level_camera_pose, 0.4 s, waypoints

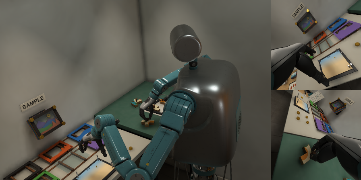R -17 884 1390, 0 100 0, -97 0 -25, 8, tips 15 34 125, 24 58 125, 6 56 126. L -277 779 973, 0 100 0, 90 0 -44, 96, tips 15 12 123, 21 -106 124, 4 -106 125. Base. Camera 1787, -5 44 90, 99 11 0
R496721597500600500403500475008t500500500i500500500m500500500 L431695493500600500590500456096t500500500i500500500m500500500 B500500500

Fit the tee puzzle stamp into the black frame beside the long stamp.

R496719598500600500403500475000t500505499i500498499m500500499
